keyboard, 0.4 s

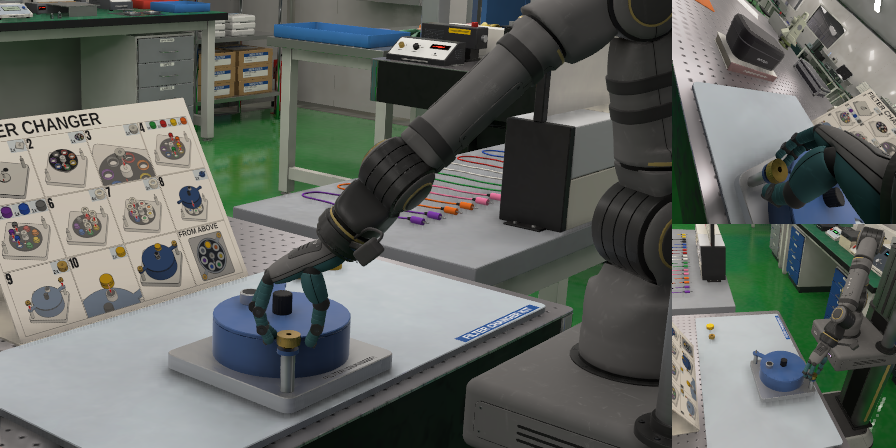R -33 436 1158, 0 100 0, -97 0 24, 33, tips 12 16 105, 20 62 106, 5 62 105. Base. Camera 537, 1 26 97, 100 -4 0

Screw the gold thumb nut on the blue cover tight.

> q17
